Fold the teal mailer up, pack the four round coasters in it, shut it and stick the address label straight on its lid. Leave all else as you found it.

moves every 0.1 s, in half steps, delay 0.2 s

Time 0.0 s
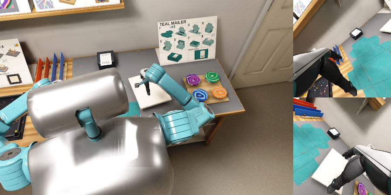C553 R503707426500600500472500596096t515488623i521606624m504606625e566694372 L403699400500600500528500404096t515512623i521394624m504394625e354672334

hold
B505501495
B518503482
B534506466
B545507455
B548507453
B541507459
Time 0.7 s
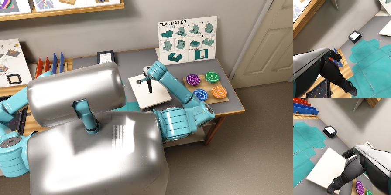C553 R508707434500600500481500598096t515488623i521606624m504606625e566694375 L407699418500600500519500402096t515512623i521394624m504394625e352672356

B527505472
B511502489
hold
hold
hold
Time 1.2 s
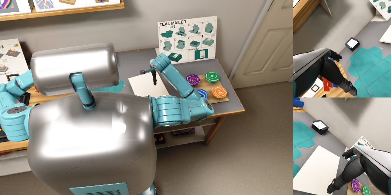C553 R514707443500600500489500599096t515488623i521606624m504606625e567694378 L412699435500600500511500401096t515512623i521394624m504394625e351672379

hold
hold
hold
hold
hold
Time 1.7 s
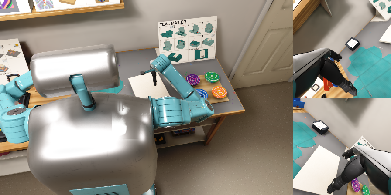C553 R514707442500600500489500599096t515488623i521606624m504606625e567694378 L412699434500600500511500401096t515512623i521394624m504394625e351672378

hold
Li499500500m500508500
Li497500500m500530494
Li495500500m501553474
Li495500500m502551453
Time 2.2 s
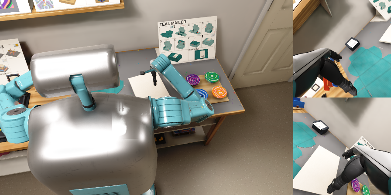C553 R514707442500600500489500599096t515488623i521606624m504606625e567694378 L412699435500600500511500401096t515512623i520394624m504406625e351672378

Lm501530457
Lm501509476
Lm501501492
Lm500501498
hold
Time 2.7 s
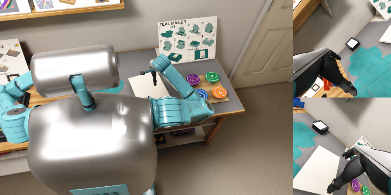C553 R514707442500600500489500599096t515488623i521606624m504606625e567694378 L412699435500600500511500401072t515512623i515395624m506456575e351672378

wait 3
Rm500499500
Ri498500500m500488501
Ri496500500m500457488
Ri495500500m501442464
Rm502456455
Ri498500500m502480465
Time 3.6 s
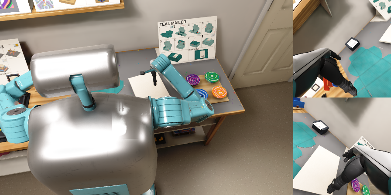C553 R514707442500600500489500599076t515488623i517605624m505553602e567694378 L412699435500600500511500401072t515512623i515395624m506457575e351672378

Rm501495485
Rm500498493
Rm500500495
hold
hold
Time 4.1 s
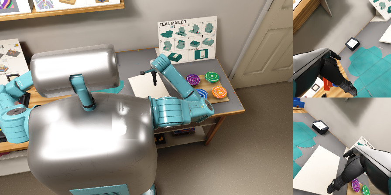C553 R514707442500600500489500599072t515488623i516605624m506544575e567694378 L412699435500600500511500401072t515512623i515395624m506457575e351672378

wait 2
R471498483501472502500t500505501i500495501 L496498532493506500500t500495502i500511502
R444494468503444505500t500511501i500489501 L491496564486512500500t500489501i500516500
R431494463505430507500t500512501i500489501 L490496580483514500500t500489501i500516496
R429492461505430507500t500511499i499488495 L490496580483514500500t500489500i500512490
R429492461505430507500t500510494i499487487 L490496580483516500500t500490495i501511484
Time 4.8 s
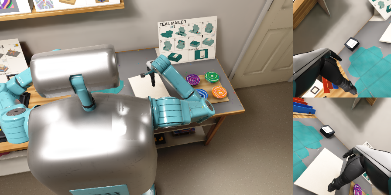C553 R507706438498600501465498594060t515495624i516597625m506544574e568693377 L410699443500600493505493400057t515505625i515408625m506457575e355670383

R429492461505428507500t500512487i501487483 L490496580483516500500t500489488i500504492
R429494461505428507500t501513489i501494495 L490498580483514500500t500488483i500503492
R429492461505430507500t500513496i501491499m500500498 L491498574486512500500t500488494i500505498m500500499
R428492462505430507500t500501495i500499497m500500501 L495498545491508501500t499502501i500501497
R428492462505430507500t500502497i500498498m500499500 Lt500500496
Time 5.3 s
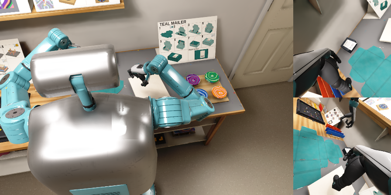C553 R488704428492600502416492554032t516515613i516579612m506544574e565693382 L408698463498597476492476403033t516486611i516421609m506457575e367663395

R429492461503430505500t500510495i501492498m500500498 L498500501t500501495i500498499
R433494463503434505500t500499497i500502499m500500501e442504540
R458496478501458504500t500503500i501496497m500500499 Lt500499498
R485498493499484503500t500493498i499507498m500500502
Lt500500499
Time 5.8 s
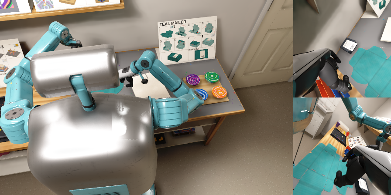C553 R470702418487599500401487496022t516521608i516574609m506543573e553693392 L407698467497597474490474404031t516485608i516422607m506457574e369662396

Rm500500501 L502500499
R500500500
R500504500 L500504500
R500512500e505508504 L500514500e501518502
R500526500e508518509 L500526500e502540503
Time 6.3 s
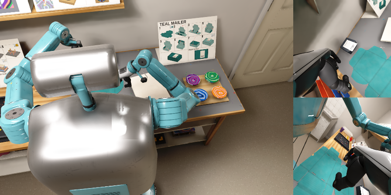C553 R469702418486599499401486493030t516516607i516579608m506543574e553693392 L407698467497597474490474404030t516484607i516422607m506457574e369662396

R501538502e510530510 L500540500e503558505
R499548503e510538508 L499548503e503562505
R500558500e509542503 L501558502499500498500e503566505
R500552500e508542504 L500554500e503562505
R500544500e506540508 L500546500e501556504
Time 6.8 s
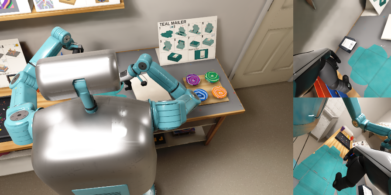C553 R469712418486599499401486493030t516516607i516579608m506543574e555701393 L407707467497597474490474404030t516484607i516422607m506457574e370676397

R500542500e504540509 L500542500e499554506
R500544500e506542508 L500544500e499554506
R500540500e505540511 L498540501e498552508
R500542500e505540511 L498542501e498554508
R500544500e505542511 L500544500e498556508
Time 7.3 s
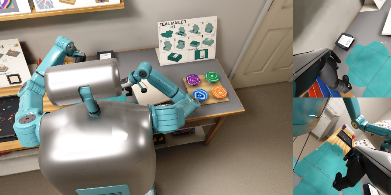C553 R469724418486599499401486493030t516516607i516579608m506543574e557712395 L407720467498596474490474404030t516484607i516422607m506457574e369691398

R501544502e504544509 L502546499e500558507
R500542500e504542509 L500542500e500556507
R500540500e505540511 L500540500e498552508
R500540500e506538513 L499540498e498554508
R500540500e506538513 L499538498e500554510
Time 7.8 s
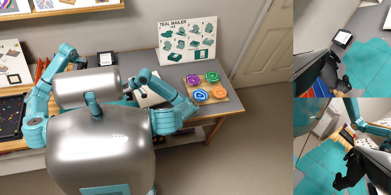C553 R469736418486599499401486493030t516516607i516579608m506543574e559723398 L407732467498596474490474404030t516484607i516422607m506457574e369706400

R500532500e504536517 L502530499e501552512
R502518499e504524517 L502516499e502538511
Re504508509 L500504500501500502500e505520507
R499500498
hold
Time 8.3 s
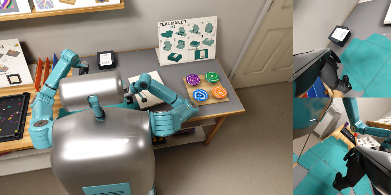C553 R469743418486599499401486493030t516516607i516579608m506543574e560730402 L407738467498597474490474404030t516484607i516422607m506457574e369717402

hold
hold
R498526533
R494552565
R491566582
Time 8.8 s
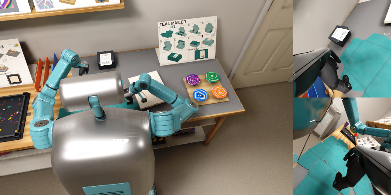C553 R469743418486599499401486493030t516516607i516579608m506543574e559730401 L407738467497597474490474404030t516484607i516422607m506457574e369717402

R491564579
R491560572
R493558561
R495548535 L500500500
R496534512
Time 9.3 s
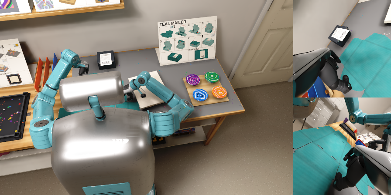C553 R467761439486599498401486493030t516516607i516579608m506543574e552733404 L407738467497597474490474404030t516484607i516422607m506457574e369717402

R493522500
R487514499
R482508498
R477502499
R474502498
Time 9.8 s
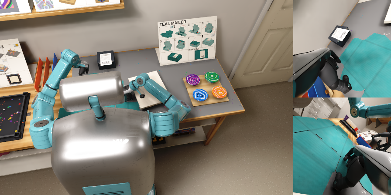C553 R465766441486599499401486493030t516516607i516579608m506543574e550735403 L407738467497597474490474404030t516484607i516422607m506457574e369717402

R473502497
R475502495
R476502497
R473502497500500500500
R473502497
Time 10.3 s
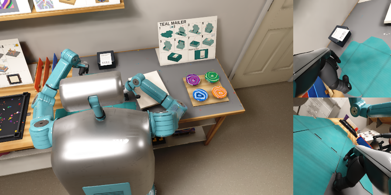C553 R459766440486599499401486493030t516516607i516579608m506543574e545736405 L407738467497597474490474404030t516484607i516422607m506457574e369717402

R474502498
R474502498
R474502498
R476500497
R489490498
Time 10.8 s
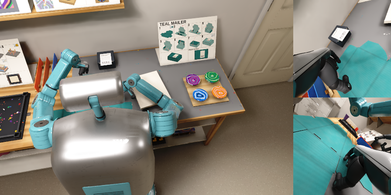C553 R452766440487599499401487493030t516516607i516579608m506543574e539737407 L407738467497597474490474404030t516484607i516422607m506457574e369717402

R500476500
R503452501
R502436499
R500454500
R501482502
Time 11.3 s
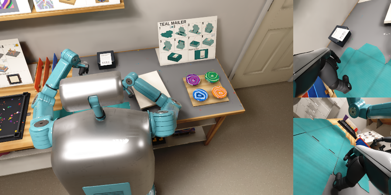C553 R450758439486599499401486493030t516516607i516579608m506543574e539734409 L407738467497597474490474404030t516484607i516422607m506457574e369717402

hold
hold
hold
R467508523508508494500 L493530532
R434516545518518488500 L487560565500496500500
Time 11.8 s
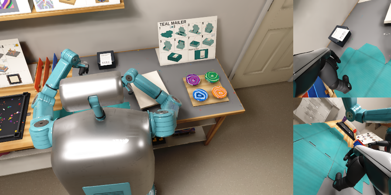C553 R450756440487599500401487494030t516516607i516579608m506543574e539733410 L407739467497597474490474404030t516484607i516422607m506457574e369717402

R416520558523522484500 L482574583
R416520558523522484500 L482572583500496500500
R417518555524522486500 L485570576502494499500
R417520555524522486500 L486568568
R423522553524520486500 L491556543503498501500
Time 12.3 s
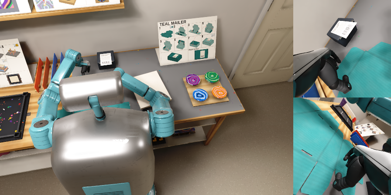C553 R431760453501598518400499510030t516516607i516579608m506543574e518729416 L403755486499596473493473404030t516484607i516422607m506457574e379714408

R431524548521518488500e418460508 L497540517
R457524530514512493500e452466509 L498528501
R483526514508506497500e483484504 L501522497
R498528504e501500502 L501514497
R500528500e503502501
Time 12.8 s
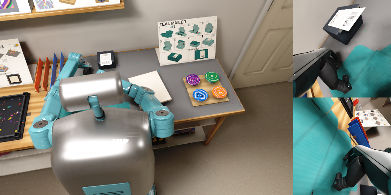C553 R418766464513594530403506523030t516516607i516578607m506543574e501722417 L402765491499596474494474404030t516484607i516422607m506457574e385714410

R502528499
hold
Ri499503503
Li500499501
Ri499504504
L499506496i500499502
Rt501499500 L500506490
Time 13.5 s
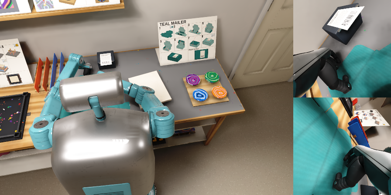C553 R417767464511594531403503523029t515516607i516576605m506543574e502721418 L402766491499597475494475403030t516484607i516422607m506457574e385714410

Ri499505505 L501506484
Ri499506505 L500506483
L500504486
Rt501500500i498507505 L499502491i500502500
Ri498508505 L498500494i500504500
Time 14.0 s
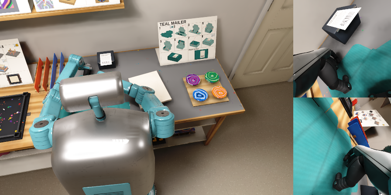C553 R417767464510594531403503523029t515515607i516576606m506543574e502721418 L403765488499597475494475403033t516484607i515417609m506457574e382717407

Ri498509505 L499496496i501506500
R506526498 L499492496i501508499
Ri498510505 L499490496i501509498
Rt501500500i498510506 L499490496i501510498
Ri498511506 L498490494i502511497
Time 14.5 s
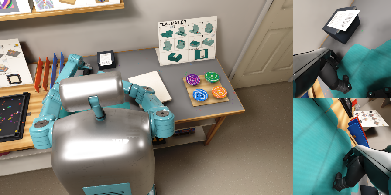C553 R417767464510594531403503522029t516516607i516576606m506543574e502722418 L403763487499597475494475403033t516484607i515416609m506457574e381717407

L499498498i502512497
Ri498512506 L497512509i502513496
L497520514i502513496
Rt499500500i498513505 L498522508i502511497
Ri498513505 L499516498
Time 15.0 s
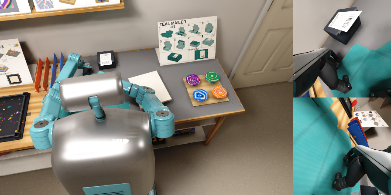C553 R417766463509594531403502522029t516515607i516577607m506543574e503722418 L402764489499597474494474404030t516484607i516423607m506457574e383715409

L501510487
Ri498514505 L501502484
L501494487i501508498
Ri498515505 L502488489
L502482489i502511498
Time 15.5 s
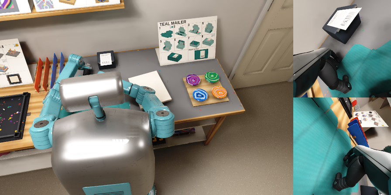C553 R417766463509595531402502522029t516516607i516577607m506543574e503722418 L402764488498597475495475403032t516484607i515419608m506457574e382717408

Ri498515505 L503478486i502512498
Ri498516505 L503474483i502513497
L502476479i502514496
L505478475i502515496
Ri498516505 L505484472
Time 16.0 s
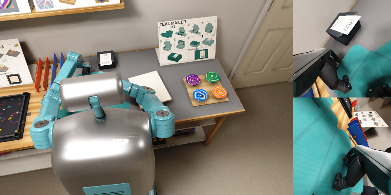C553 R417766463509595531402502522030t516516607i516577607m506543574e503722418 L403757486499597475495475403032t516484607i515419607m506457574e379716407

L506490469i502512498
Ri498516505 L496498466
L478504462i500504501e462512477
L468502464i498493503
L473506460i498490503
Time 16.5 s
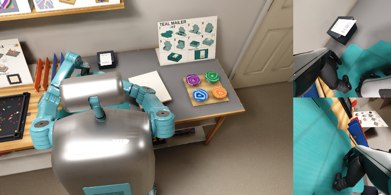C553 R417766463509594531402502522030t516516607i516578607m506543574e503722418 L401753477498597475494475403025t516484607i518432605m506457574e373719403

L480510460i499491502
L483512461
L485514464
L489516466
L490516475
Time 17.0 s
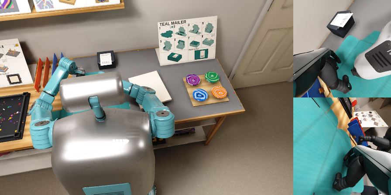C553 R417766463509594532402502522030t516516607i516578607m506543574e503722418 L397755467499597474494474403030t516484607i516422608m506457574e364723394

hold
hold
Ri498516505
hold
hold
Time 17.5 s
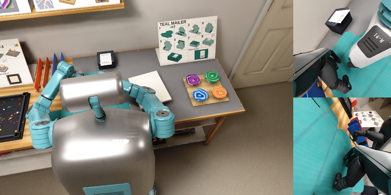C553 R417766463509594532402502522030t516516607i516578607m506543574e503722418 L396757463499597474494474404030t516484607i516422608m506457574e362725392

hold
L498504504
L496506505
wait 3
L502468513
L504440531
L513450569
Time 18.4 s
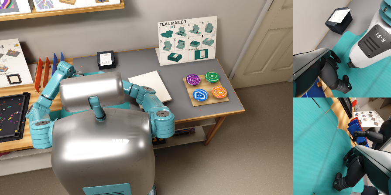C553 R417766463509594532403502522030t516516607i516578607m506543574e503722418 L396755464499597474494474404030t516484607i516422608m506457574e362724393

L522486602
L528514614500498500500
L523530603
L513542564
L503548525
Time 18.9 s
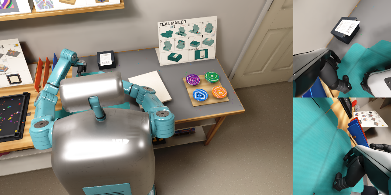C553 R417766463509594532402502522030t516516607i516578607m506543574e503722418 L401750487499596473495473404030t516484607i516422608m506457574e379711409

L497544507
L496534505
L499520506
hold
hold
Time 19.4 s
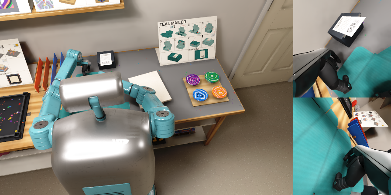C553 R417766463509594532402502522030t516516607i516578607m506543574e503722418 L402759490499597474495474404030t516484607i516422608m506457574e383713410

L497504502
hold
L497506499
L499508496
L499510491
L497510492
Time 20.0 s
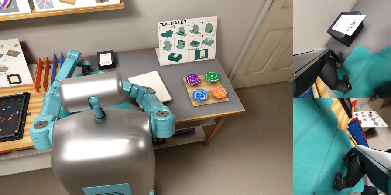C553 R417766463509594532402502522030t516516607i516578607m506543574e503722418 L402759489499597474495474404030t516484607i516422608m506457574e382714409

L497510492
L500510493
L500502490
L501488487
L500478486
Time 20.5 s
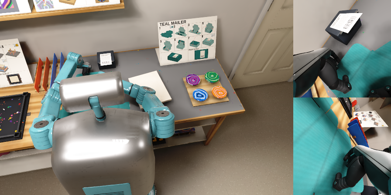C553 R417766463509594532402502522030t516516607i516578607m506543574e503722418 L402761486499597474495474403031t516484607i516421608m506457574e380717407

L501476484
L502478482
L502482482i500502499
L493486476i500503499
L478492469i500504498
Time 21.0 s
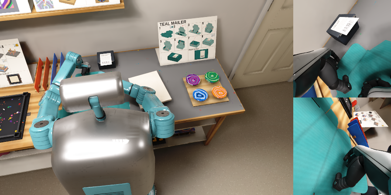C553 R417766463509594532402502522030t516516607i516578607m506543574e503722418 L403755482499597474495474404031t516484607i516420608m506457574e376718405

L469500463e456512472
L472510459
Ri498513504 L478514457i500504499
Ri499513504 L482514456
Ri499512504 L484516460i500504500
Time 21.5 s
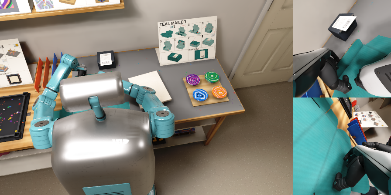C553 R417766463509594532402502522031t516516607i516580608m506543574e503722418 L398754472499597475495475403031t516484607i516421607m506457574e367722398

L487522463
Ri499511504 L491520472i500504500
L493514486
hold
Ri499510505
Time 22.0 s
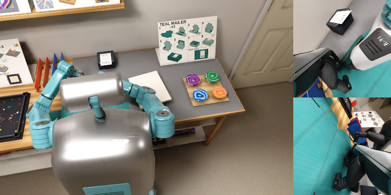C553 R417766463509594532402502522031t516516607i516580607m506543574e503722418 L395756464499597475495475403030t516484607i516422607m506457574e361725391

hold
Ri499509505 L496506505t500498500i500504501
L485506525498490494500t501495500i501505501
L473504545498482487500
L464502557499478484500t501495499
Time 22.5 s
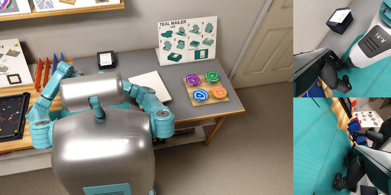C553 R417766463509594532403502522031t516516607i516580608m506543574e503722418 L394757465501597474497474403026t516483607i516426607m506457574e362725392

Ri499509505 L464502557499476484500i499499500
L464502557500476486500
R506524498 L467504554500478486500t500498500
R507502483497498495500i499508504e514490510 L477510538499486491500t500498500m500500501
R509480460496494501500e533488516 L491512516501494497500t500497500
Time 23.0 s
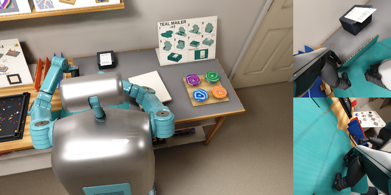C553 R417766463509594532403502522031t516516607i516580608m506543574e503722418 L386756479520595475513472405021t517477606i516426608m506457574e366720398

R507474425495484513500e555510506 L499508503t501497500
R507474401495476525500i501495498e571532490
R510484388494474531500i501492496e576544477 L500502500
R510488388494472533500 Lt500499500
R509490389492472535500i500496498e565550460 Lt500499500
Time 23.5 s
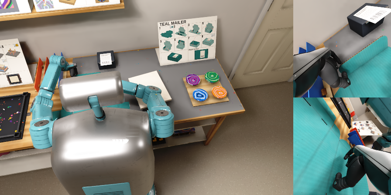C553 R418761444490595529401487508032t516516607i515582610m506543574e517726418 L385758481522595476515472405018t517474606i516426608m506457574e367720399

R509490389492472535500e557550456 Lt500499500
R509488389494472533500i500499500 Lt500499499i501505499m500500499
R508490392494472533500 Lt499502500i500502500m500499500
R508490392494472533500 Lt500499500i501505500
R507494398494474533500 Li500504501
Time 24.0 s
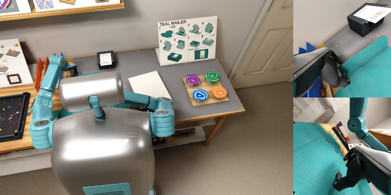C553 R419757417459589519409461487030t516516607i516578608m506543574e533738407 L385758481522595476515472405015t517472606i517429607m506457574e367720399

R504508429496482522500 Li500505500
R502522467498490511500 Lt500498500i500505500
R500530490 Lt500498500i500505500
R501530497 Li500505500
R500520500 Lt501498500i501505500
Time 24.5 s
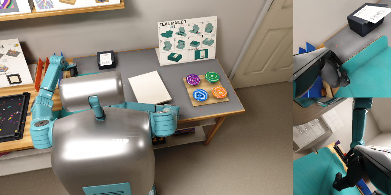C553 R420759399439579508422443475030t516516607i516578608m506543574e539741402 L385758481522595476515472405010t517471606i517435608m506456574e367720399

Rt501500500 Lt501498500i501505500
Lt500497500i501505500
Lt500497500i501505500
Lt499497500i500505500
Rt502498501 Lt500497500i500505500
